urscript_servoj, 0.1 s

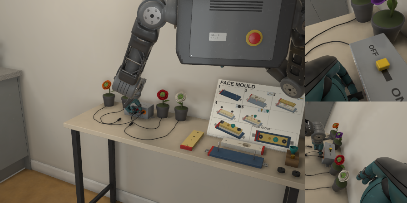R joints 28 17 -44 133 24 -102 25, 389 0 382, -1 0 -100, 81 59 -1, 96, tips 15 -12 123, 21 106 124, 4 106 125, -13 107 122. L joints 14 22 -10 67 9 -60 87, 559 389 32, 20 -40 -90, -28 -90 34, 0, tips 15 -36 106, 19 -56 108, 7 -45 63, -10 -43 56. Torso joints 548. Camera -983 142 661, 94 10 -33, 11 -99 2
servoj([0.4890, 0.2927, -0.7634, 2.3127, 0.4253, -1.7720, 0.4355]) # right
rq_move(0) # right
set_thumb([0.015, -0.012, 0.123]) # right
set_index([0.021, 0.106, 0.124]) # right
set_middle([0.004, 0.106, 0.125]) # right
set_ring([-0.013, 0.107, 0.122]) # right
servoj([0.2379, 0.3759, -0.1666, 1.1734, 0.1521, -1.0530, 1.5153]) # left
rq_move(255) # left
set_thumb([0.015, -0.036, 0.106]) # left
set_index([0.019, -0.056, 0.108]) # left
set_middle([0.007, -0.045, 0.063]) # left
set_ring([-0.010, -0.043, 0.056]) # left
set_torso([0.548])

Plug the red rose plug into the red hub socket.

servoj([0.4937, 0.2944, -0.7574, 2.3078, 0.4299, -1.7700, 0.4297]) # right
servoj([0.2887, 0.3535, -0.1792, 1.1376, 0.1422, -1.0567, 1.5185]) # left
set_thumb([0.021, -0.058, 0.091]) # left
set_index([0.024, -0.034, 0.092]) # left
set_ring([-0.010, -0.043, 0.055]) # left
